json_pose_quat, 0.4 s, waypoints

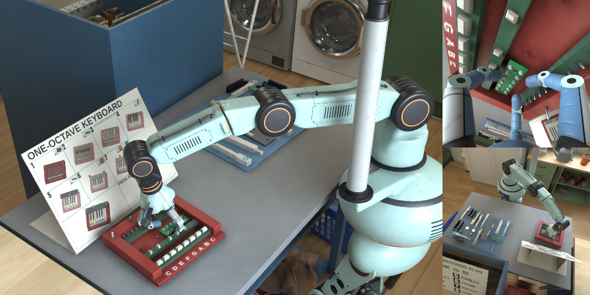R 231 602 29, -2 -26 -96, 98 19 -8, 41, tips 0 -36 139, 21 13 130, -22 13 131. Base. Camera -810 1171 1140, 66 -47 -59, -58 -82 1
{"arm": {"position": [0.231, 0.602, 0.029], "rotation": [0.074, 0.626, 0.769, -0.110], "gripper": 0.041, "thumb": [0.000, -0.036, 0.139], "index": [0.021, 0.013, 0.130], "middle": [-0.022, 0.013, 0.131]}, "base": [0.000, 0.000, 0.000]}

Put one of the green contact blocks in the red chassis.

{"arm": {"position": [0.231, 0.602, 0.034], "rotation": [0.076, 0.626, 0.768, -0.112], "gripper": 0.060, "thumb": [0.000, -0.040, 0.138], "index": [0.037, 0.020, 0.133], "middle": [-0.026, 0.015, 0.132]}}
